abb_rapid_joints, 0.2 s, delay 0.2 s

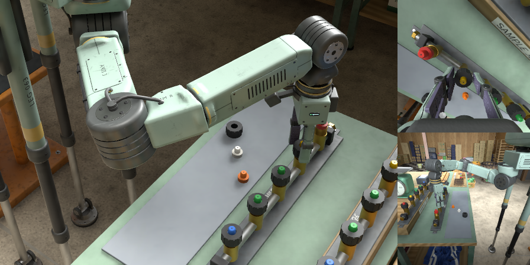R joints 47 96 -78 111 -80 99 -151, 672 70 93, 0 0 -100, 60 -80 0, 40. Torso joints 613. Camera 985 -719 916, -42 59 -69, 82 58 0
MoveAbsJ [47.2,95.8,-77.8,111.4,-79.9,99.1,-151.1], vmax, fine, tool0;
g_MoveTo 39.7;
Set_torso [613.2];

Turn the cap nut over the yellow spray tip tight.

MoveAbsJ [47.1,95.7,-77.7,111.4,-80.0,99.2,-153.1], vmax, fine, tool0;
g_MoveTo 28.2;
